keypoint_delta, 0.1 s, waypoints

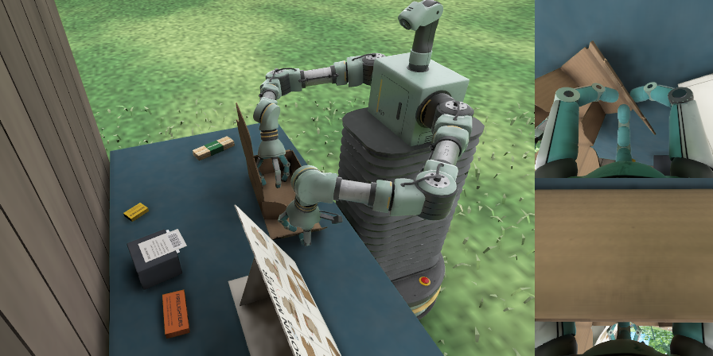R -1 829 1065, 9 92 -39, 95 -20 -24, 68, tips 0 -41 144, 36 22 144, -37 21 145. L 66 805 796, -7 96 28, 22 29 -93, 19, tips 0 18 133, 15 -8 133, -15 -9 132. Base. Camera 853, -2 61 79, 100 3 0

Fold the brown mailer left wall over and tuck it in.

R500505500497501501505498497t500497501i501499500m500500500 L496498513502500495505508479t500500500i494504500m506504500 B500500500
